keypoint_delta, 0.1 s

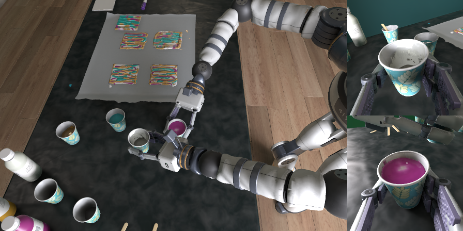R -21 695 402, -40 36 -84, -91 0 43, 49. L -128 638 338, -86 28 43, 47 13 87, 50. Camera 1466, -4 83 56, 100 4 0

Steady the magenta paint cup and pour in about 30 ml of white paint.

R500500500496499502504499498 L476521510491498488500498493
